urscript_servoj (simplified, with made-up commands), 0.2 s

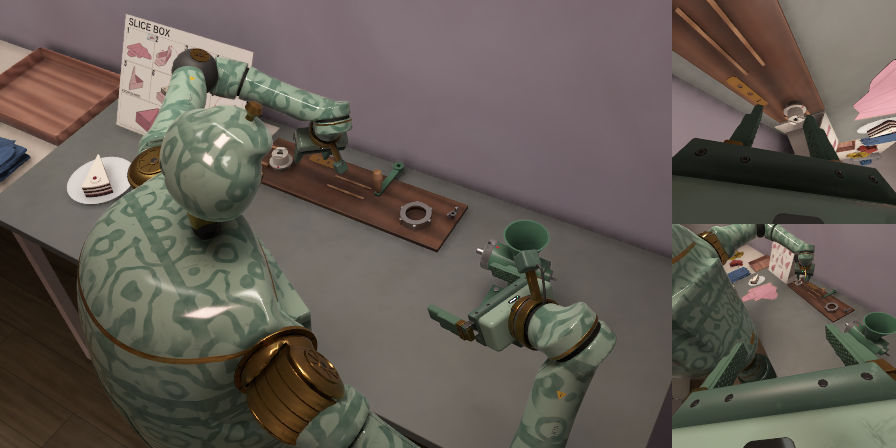R joints 39 42 6 119 -101 125 -75, 343 -214 1245, -9 90 -43, 99 10 1, 110. L joints 101 63 -120 103 -149 109 85, 419 472 974, -6 53 -85, -96 21 20, 57. Torso joints 391. Base. Camera -89 -749 2119, 28 63 -72, 87 -49 -9
right: servoj([0.6835, 0.7404, 0.1130, 2.0708, -1.7618, 2.1830, -1.3102])
right: rq_move(0)
left: servoj([1.7570, 1.0976, -2.1021, 1.8001, -2.6079, 1.9034, 1.4780])
left: rq_move(123)
set_torso([0.391])
set_base([0.000, 0.000, 0.0000])

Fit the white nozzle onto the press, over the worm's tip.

left: servoj([1.7285, 1.1446, -2.1104, 1.7569, -2.6602, 1.9079, 1.5655])
set_base([0.000, 0.000, 0.0001])
